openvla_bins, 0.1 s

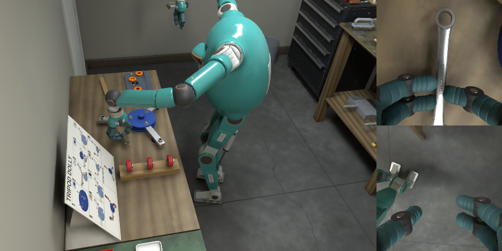R -51 -598 2163, -5 75 66, -35 -63 69, 40, tips 0 -29 145, 12 28 146, -12 28 146. L -311 53 1689, 0 72 70, 84 -38 39, 6, tips 0 13 130, 12 -10 131, -12 -10 131. Base. Camera 1187, 5 -75 -66

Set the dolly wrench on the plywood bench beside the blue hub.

128 128 128 128 128 128 80 128 128 128 128 128 128 128 128 128 127 130 129 128 128 128 0 128 128 128 128 128 128 128 128 128 128 128 128
